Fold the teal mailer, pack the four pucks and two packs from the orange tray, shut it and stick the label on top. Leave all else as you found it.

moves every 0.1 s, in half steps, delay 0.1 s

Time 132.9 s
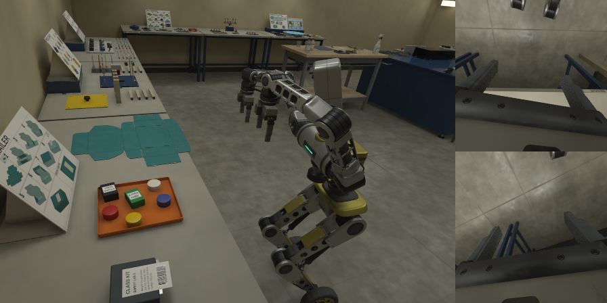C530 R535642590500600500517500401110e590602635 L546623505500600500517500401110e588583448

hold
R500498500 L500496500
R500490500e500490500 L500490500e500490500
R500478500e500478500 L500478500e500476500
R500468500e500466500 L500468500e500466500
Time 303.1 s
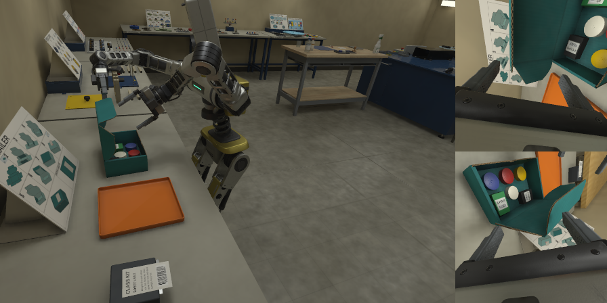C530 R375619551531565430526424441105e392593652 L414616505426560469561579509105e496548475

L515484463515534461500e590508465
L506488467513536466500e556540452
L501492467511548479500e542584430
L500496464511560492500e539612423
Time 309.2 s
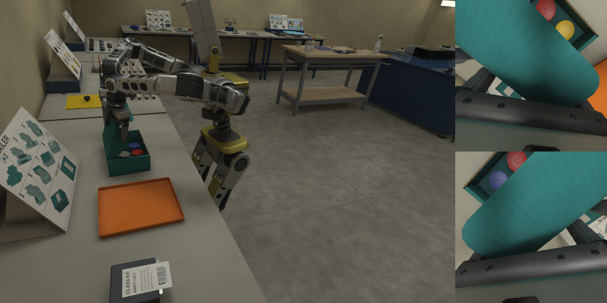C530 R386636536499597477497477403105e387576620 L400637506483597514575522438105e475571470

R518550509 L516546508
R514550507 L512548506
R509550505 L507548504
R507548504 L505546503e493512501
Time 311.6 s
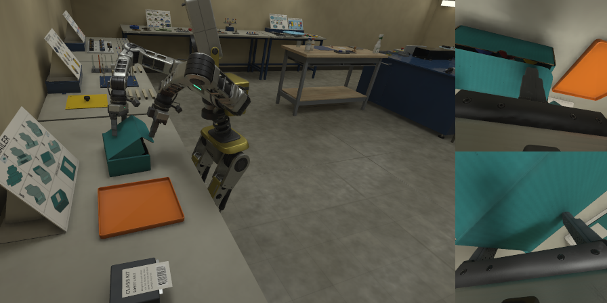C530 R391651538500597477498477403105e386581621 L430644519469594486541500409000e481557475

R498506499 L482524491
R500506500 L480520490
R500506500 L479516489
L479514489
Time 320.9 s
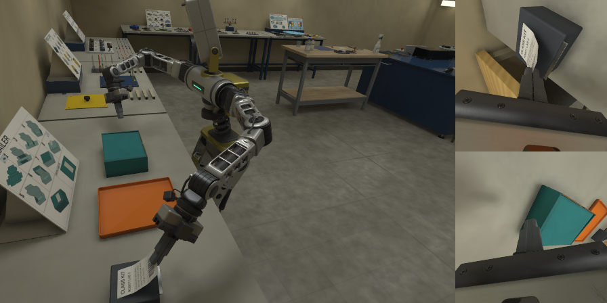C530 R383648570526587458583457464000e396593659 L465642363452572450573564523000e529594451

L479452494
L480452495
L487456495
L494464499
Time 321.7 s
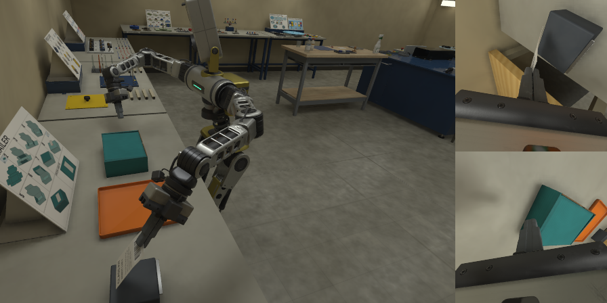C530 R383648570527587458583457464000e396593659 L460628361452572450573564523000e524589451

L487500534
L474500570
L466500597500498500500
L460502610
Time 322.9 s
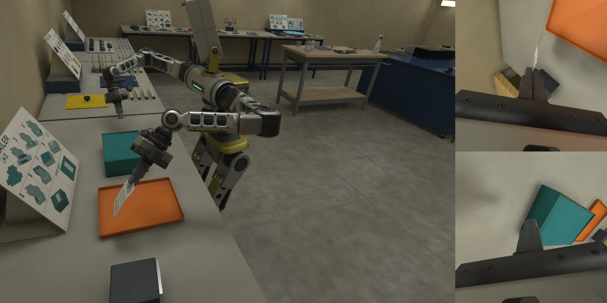C530 R383648570527587458583457464000e396593659 L438628423454572448573564525000e534586453

L456500617e437466497
L456502617502498501500e423462501
L456502617
L456500617501498498500
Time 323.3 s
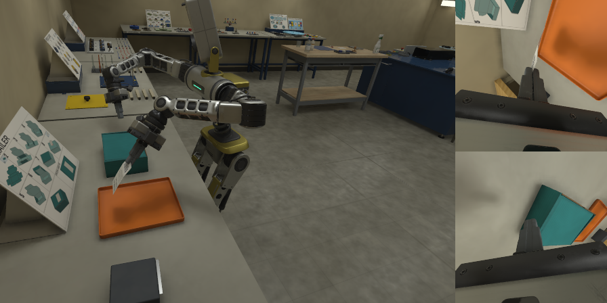C530 R383648570526587458583457464000e396593659 L428628448455572447572565526000e518577453

L456502617501498498500
L456502619e392464533
L456500619502498501500e390466545
L456498617e389474556
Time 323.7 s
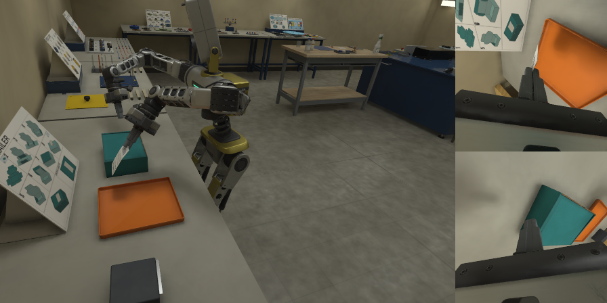C530 R383648570526587458583457464000e396593659 L419628474456572447572564527000e494570460

L456500617500498500500e391482564
L456502617e398488574
L456500617500498500500e407484587
L457500615e417486593
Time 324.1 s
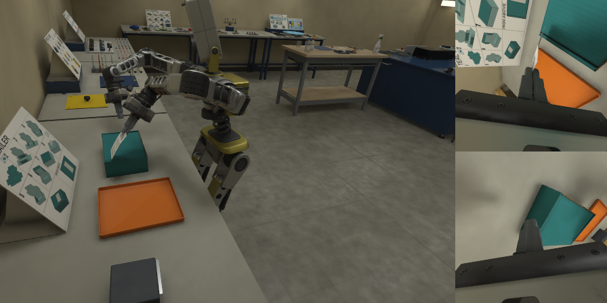C530 R383648570526587458583457464000e396593659 L409628500457572446571564528000e471566477

L461500608e429496587
L466500595e442504578
L472500578502500501500
L478500561
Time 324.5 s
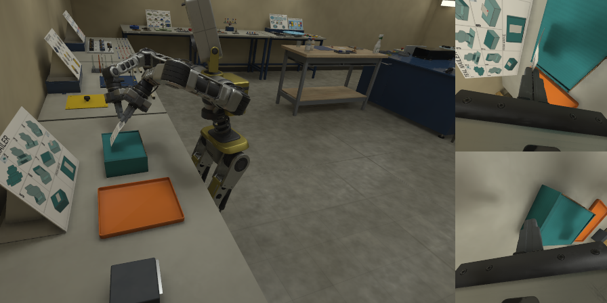C530 R383648570526587458583457464000e396593659 L401628522457572445571564528000e458566494

L487500534500500500500
hold
hold
hold
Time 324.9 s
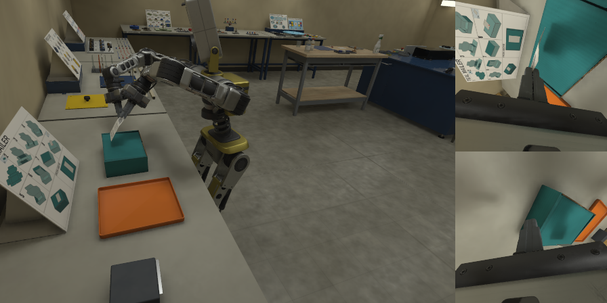C530 R383648570527587458583457464000e396593659 L399628528457572445571564529000e456567498

L500524500
L500546500
L505556503
L511552505
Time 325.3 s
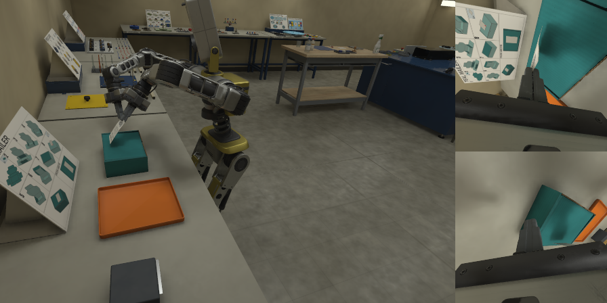C530 R383648570527587458583457464000e396593659 L399634528457572445571564529000e454571499

L517552506
L519552507
L520552510
L521550508
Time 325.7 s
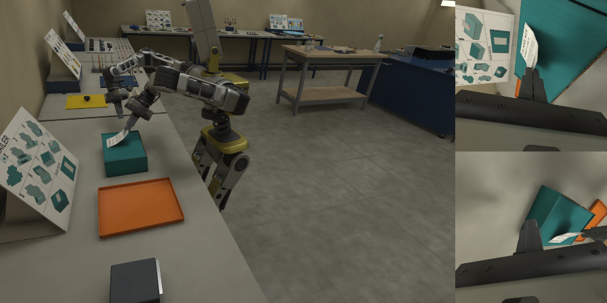C530 R383648570527587458583457464000e396593659 L402646530457572445571564529000e451576500

L517546506
L515538505500500500512
L509518505
L502502501501500498503
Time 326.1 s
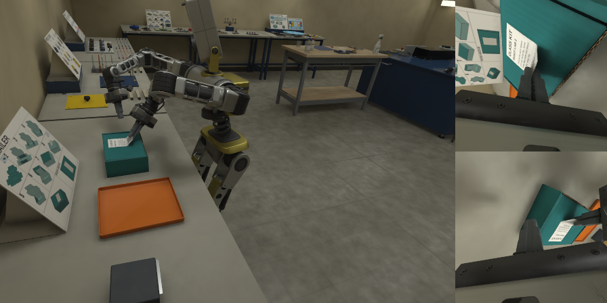C530 R383648570526587458583457464000e396593659 L406655531457571445571565528012e449580502

hold
L502496501
L507488508
L512478515
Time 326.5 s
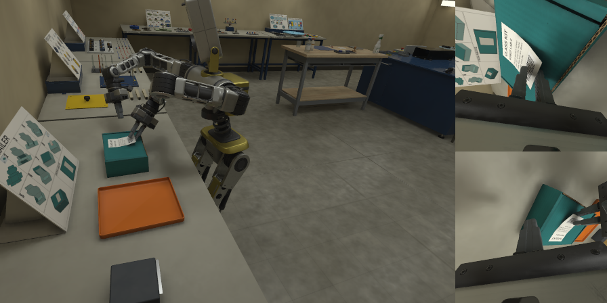C530 R383648570527587458583457464000e396593659 L406654532457572445571564529015e450579502

L513472518
L512474517
L508486511
hold
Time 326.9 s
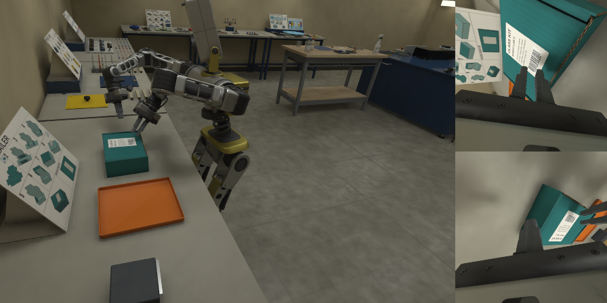C530 R383648570527587458583457464000e396593659 L409649535457572445571564529015e450577503

hold
L500500500
L497500496500500500485
L487506478500498500500
L475512461
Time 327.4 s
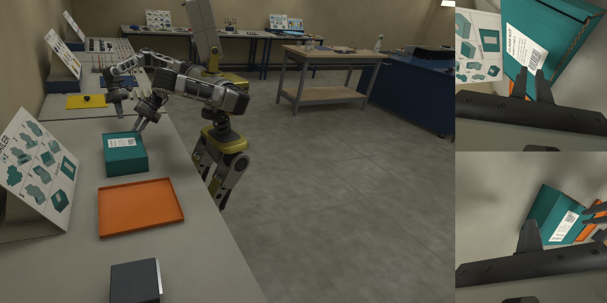C530 R383648570526587458583457464000e396593659 L408649534457572445571564529015e450577502

L480522465
L488530480
L496530491
L499526497
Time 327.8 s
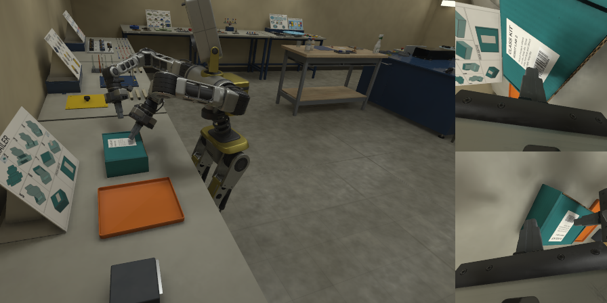C530 R383648570527587458583457464000e396593659 L405655528458572445571564529000e450580499

L500516500
L500504500
L500492500
L494482499
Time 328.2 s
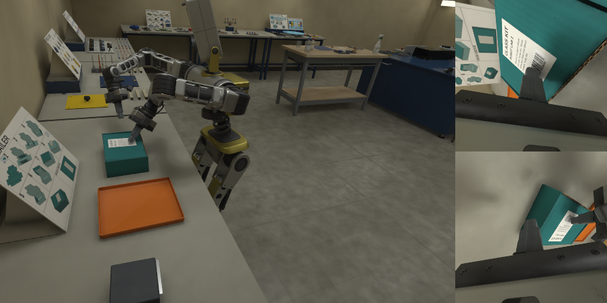C530 R383648570527587458583457464000e396593659 L405655528458572445571564529000e450581499

L464482486
L441494475
L454512479
L483522494
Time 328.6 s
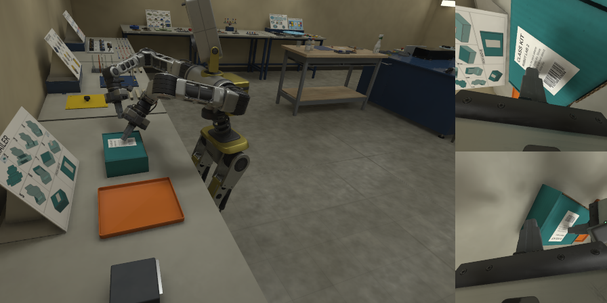C530 R383648570527587458583457464000e396593659 L396654524458572445571564530000e450581499

L499516502
L502506501
L502494501
L495484497
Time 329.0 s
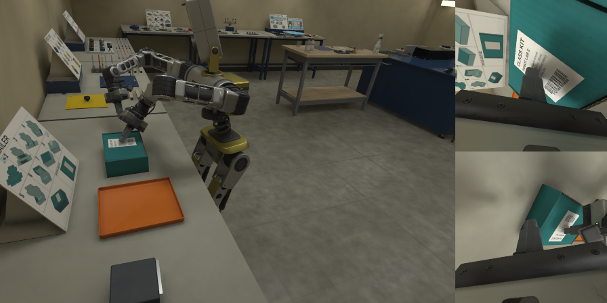C530 R383648570526587458583457464000e396593659 L396655524458572445571564529000e450582499

L465484485
L441494475
L454512481
L483522494
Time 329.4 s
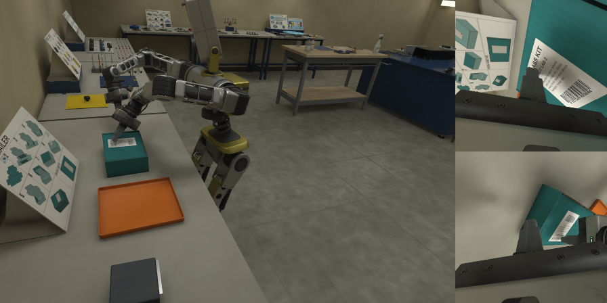C530 R383648570527587458583457464000e396593659 L387654520458572445571564530000e449583499

L499516502
L501506503502500501500
L502496501
L502486501
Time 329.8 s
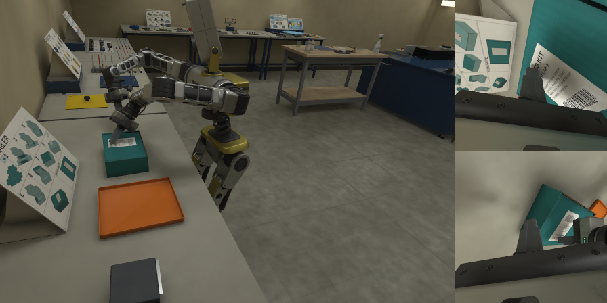C530 R383648570526587458583457464000e396593659 L387655520457572445571564530000e449584499

L502484501
hold
hold
hold
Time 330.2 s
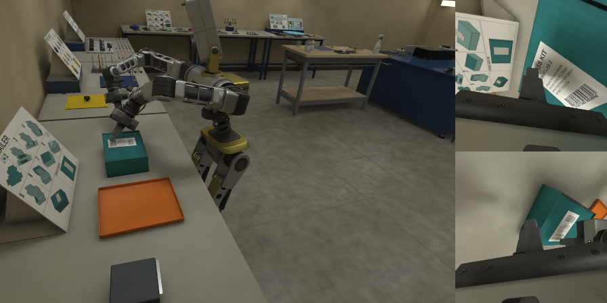C530 R383648570527587458583457464000e396593659 L387653521458572445571564530000e450582499

R500500500500500500540 L508468502500500500540
R500500500500500500540 L521436497500500500540
R500500500500500500540 L547428474500500500540
R500500500500500500520 L569438448500500500523
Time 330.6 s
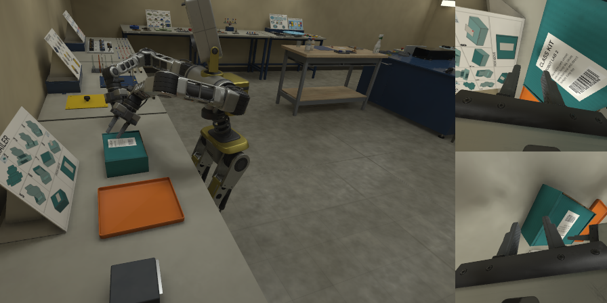C530 R383648570527587458583457464056e396593659 L392642519457572445571564530047e454575494

L580448431e568446427
L582458427
L574468434
R500500500 L565474443
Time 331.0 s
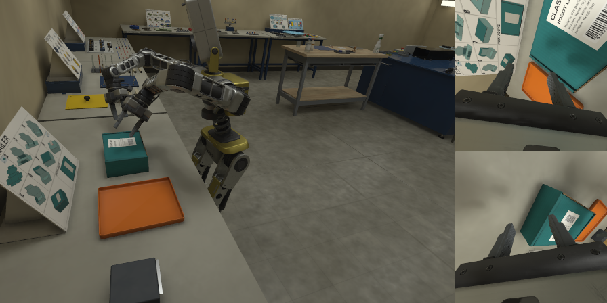C530 R383648570527587458583457464060e396593659 L409633504457572446570565530061e470566478

L549480456
L537486467
L520492483
L505498494
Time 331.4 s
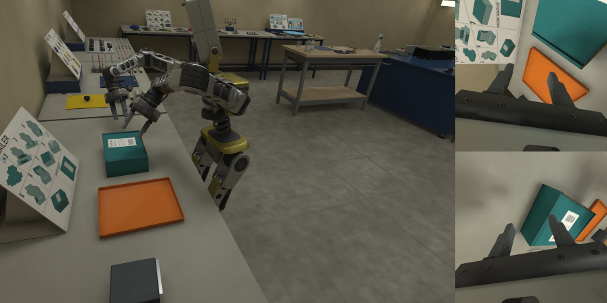C530 R383648570527587458583457464060e396593659 L417629497457572446571564530061e479564472

hold
hold
hold
hold
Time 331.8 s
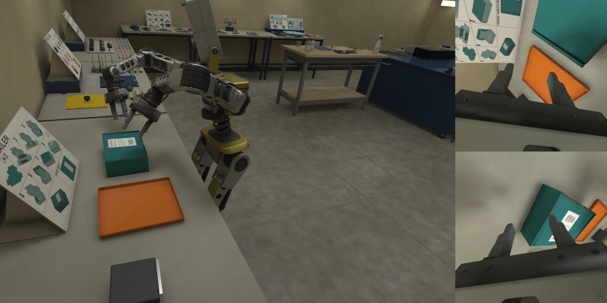C530 R383648570527587458583457464060e396593659 L417629497457572445571564530061e479564472

hold
hold
hold
hold
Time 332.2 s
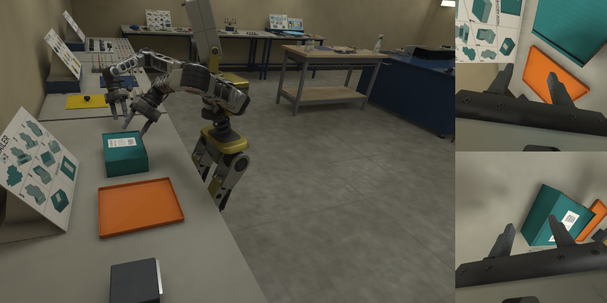C530 R383648570527587458583457464060e396593659 L417629497457572445571564530061e479564472

hold
hold
hold
hold
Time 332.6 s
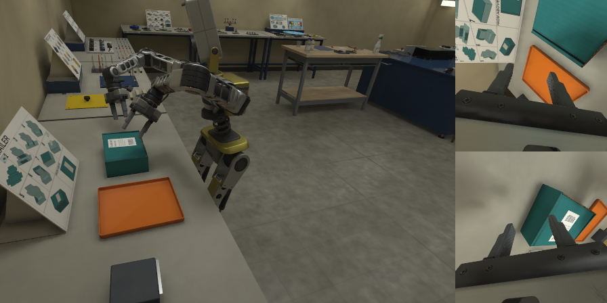C530 R383648570527587458583457464060e396593659 L417629497457572445571564530061e479564472

done
